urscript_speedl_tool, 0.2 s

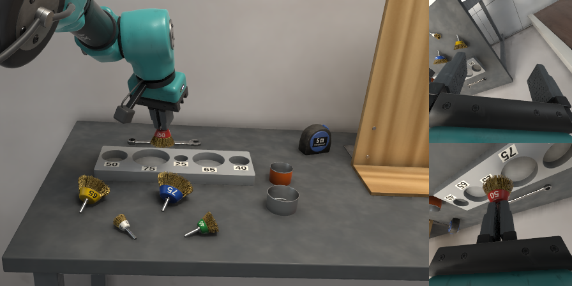R -75 352 855, 11 93 36, -95 0 31, 5. L -411 166 728, 0 100 0, -81 0 58, 94. Camera 485, 3 42 91, 100 -7 0

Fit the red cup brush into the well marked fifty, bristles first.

speedl(in_tool([-0.004, 0.221, 0.004, -0.08, 0.00, -0.22]), a=5) # right
rq_move(254) # right
speedl(in_tool([0.000, 0.000, 0.000, 0.00, 0.00, 0.00]), a=5) # left
rq_move(0) # left
